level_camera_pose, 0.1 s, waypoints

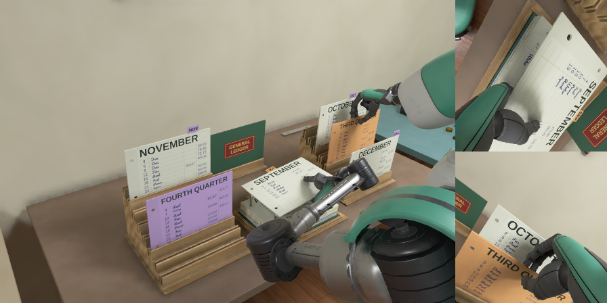R 437 506 1167, -20 94 28, -53 -34 77, 12, tips 14 33 125, 23 61 126, 6 60 126, -10 40 66, -22 39 59. L 243 620 953, -36 13 92, 8 -98 18, 0, tips 16 -41 123, 20 -55 126, 4 -52 125, -12 -50 120, -27 -49 109. Base. Camera 738, 1 48 88, 100 -2 0
R609627542480594528447466577012t500500500i500500500m500500500r500500500l500500500 L561655488464513592508402518000t500500500i500500500m500500500r500500500l500500500 B500500500

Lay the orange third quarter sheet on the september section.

R609629542481594527447467578012r500501499l500500499 L561655488464514592508402518001t496475488i499522489m501507497r500501499
